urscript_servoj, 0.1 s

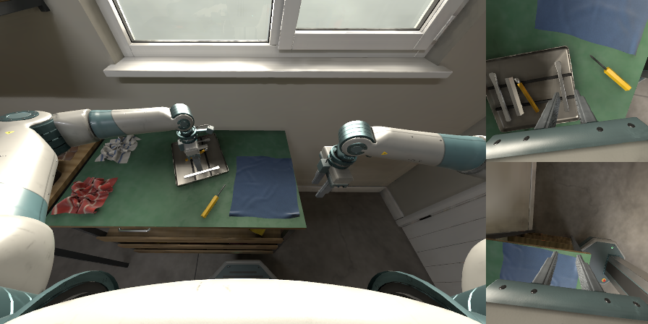R joints 76 61 -89 134 -103 86 -16, 430 -285 141, 0 0 -100, -100 1 0, 46. L joints 80 41 -97 106 79 -79 -5, 573 202 96, 0 0 -100, -95 -32 1, 36. Torso joints 771. Base. Head 0 52. Camera 131 0 688, 61 0 -79, 0 -100 0
servoj([1.3261, 1.0613, -1.5576, 2.3409, -1.8009, 1.5093, -0.2774]) # right
rq_move(163) # right
servoj([1.4017, 0.7098, -1.6874, 1.8510, 1.3849, -1.3861, -0.0817]) # left
rq_move(183) # left
set_torso([0.771])
set_base([0.000, 0.000, 0.0000])
set_head([0.0009, 0.9079])

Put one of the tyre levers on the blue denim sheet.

servoj([1.3292, 1.0670, -1.5548, 2.3366, -1.7959, 1.5106, -0.2879]) # right
servoj([1.3976, 0.7090, -1.6888, 1.8210, 1.3760, -1.3830, -0.0902]) # left
set_head([0.0038, 0.9071])
